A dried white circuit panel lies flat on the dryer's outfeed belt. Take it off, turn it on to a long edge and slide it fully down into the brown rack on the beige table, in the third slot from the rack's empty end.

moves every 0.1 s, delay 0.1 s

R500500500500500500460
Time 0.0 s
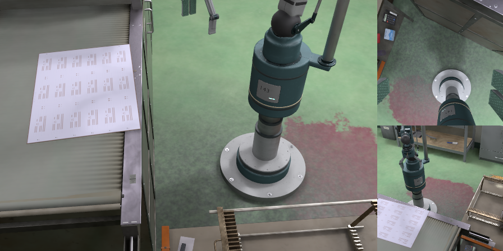C545 R511719604498600492451506587164e641626707

R495501500500501501460
R486503499500502502460
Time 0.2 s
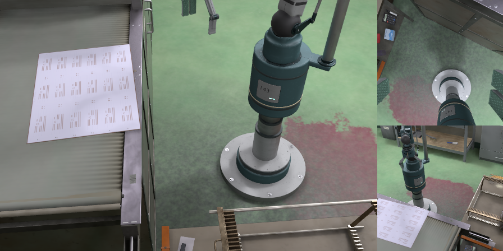C545 R511719604497600492451506587164e641626707

R475505498500502503500
R465507498500503505460
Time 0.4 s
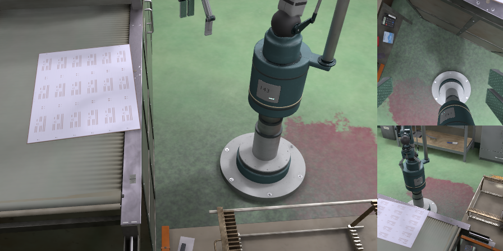C545 R507720604496600492452505588147e640626706

R457508497500505507464
R452509497501506508500
